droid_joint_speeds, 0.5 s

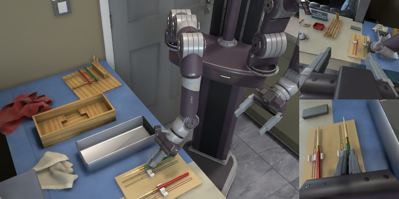R joints -32 72 2 95 -106 40 -16, 538 -54 47, 61 -35 -72, -50 -87 0, 8. L joints 42 1 45 130 -70 -61 5, 383 232 276, 79 -40 -47, -44 -90 2, 94. Torso joints 801. Base. Camera 1156 295 971, -66 -38 -65, -50 86 0

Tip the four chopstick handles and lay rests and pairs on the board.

[0.00, 0.08, 0.01, -0.08, -0.01, 0.00, 0.01, 1.00, 0.00, 0.00, 0.00, 0.00, 0.00, 0.00, 0.00, 0.00, 0.000, 0.000, 0.000, 0.000]
